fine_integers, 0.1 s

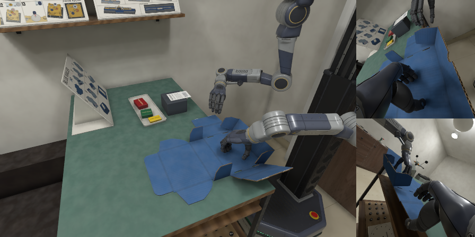R 367 -235 837, 35 45 -82, 49 66 57, 60, tips 15 9 124, 21 84 125, 4 84 125, -12 85 122, -28 87 109. L 444 29 817, 1 0 -100, -33 94 0, 54, tips 15 -12 124, 21 -82 125, 4 -81 125, -12 -82 122, -27 -84 109. Base. Camera 859 483 1387, -29 -77 -57, -93 37 -2
36749,-23484,83734,8983,26803,8303,6006,1495,942,12420,2075,8447,12525,435,8449,12516,-1242,8512,12172,-2776,8677,10909,44396,2879,81726,-5325,30896,-41,5405,1538,-1232,12431,2080,-8189,12543,441,-8084,12524,-1241,-8222,12166,-2723,-8379,10919,0,0,0

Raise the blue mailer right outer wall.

37482,-23336,81226,8615,26851,8614,6041,1479,942,12422,2079,8477,12526,439,8485,12508,-1240,8526,12173,-2769,8678,10910,44073,3076,80299,-5322,31030,204,6365,1431,-801,12452,2180,-8589,12543,328,-8677,12631,-1246,-8228,12164,-2723,-8384,10916,-12,0,0
